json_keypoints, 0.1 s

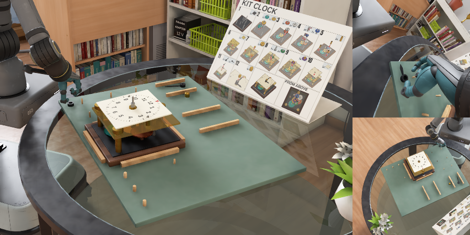R 341 -54 30, 0 0 -100, 8 100 0, 18, tips 14 18 90, 14 61 92, 5 36 62. Base. Camera 1010 -1084 649, -27 83 -49, 95 33 3
{"arm": {"points": [340.5, -53.5, 149.8, 339.6, -72.7, 29.8, 342.5, -34.8, 29.8], "thumb": [13.6, 18.1, 90.5], "index": [13.8, 61.1, 91.6], "middle": [5.4, 36.3, 62.3]}, "base": [0.0, 0.0, 0.000]}

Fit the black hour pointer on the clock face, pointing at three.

{"arm": {"points": [340.2, -53.3, 144.6, 339.3, -72.3, 24.7, 342.2, -34.7, 24.6], "thumb": [13.5, 18.0, 90.3], "index": [13.8, 61.1, 91.5], "middle": [5.4, 36.4, 62.0]}}
